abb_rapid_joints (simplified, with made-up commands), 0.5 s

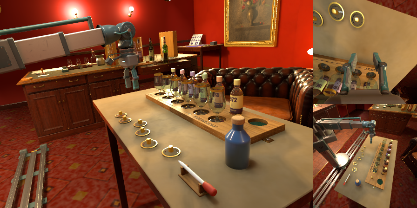R joints 46 96 124 120 0 -96 -9, 539 -500 115, 0 0 -100, 59 80 0, 44. Torso joints 575. Base. Camera -310 -791 309, 93 21 -31, 19 -98 -9
MoveAbsJ [45.7,96.3,123.5,119.7,0.1,-96.2,-9.2], v10, fine, tool0;
g_MoveTo 44.2;
Set_torso [575.0];
Set_base [0.0,0.0,0.0];

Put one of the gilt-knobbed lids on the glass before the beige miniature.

MoveAbsJ [48.9,92.5,79.9,76.2,0.2,-92.3,-20.0], v400, fine, tool0;
Set_base [0.1,0.0,0.0];
